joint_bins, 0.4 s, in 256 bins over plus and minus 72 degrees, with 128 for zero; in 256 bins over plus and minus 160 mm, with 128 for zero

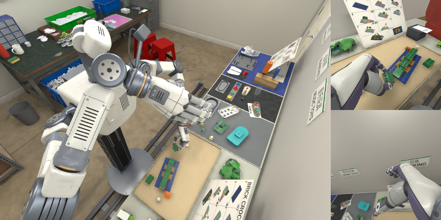R joints 112 29 -53 105 -105 88 -71, 485 7 724, 21 75 -62, 97 -24 4, 96, tips 15 -12 123, 21 106 124, 4 106 125, -13 107 122, -28 104 102. L joints 10 64 -51 119 60 -23 34, 375 152 92, -19 -56 -81, -95 32 0, 14, tips 15 -28 124, 15 -68 125, 6 -45 62, -10 -43 56, -22 -42 51. Torso joints 806. Base. Camera 610 -298 1052, -37 53 -77, 82 57 0

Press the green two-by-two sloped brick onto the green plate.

128 128 128 128 128 128 128 255 128 128 128 128 128 128 128 128 128 128 128 128 128 128 128 112 86 144 133 67 93 168 1 128 128 128 128 128 128 128 128 128 128 128 128 128 128 128 128 128 128 128
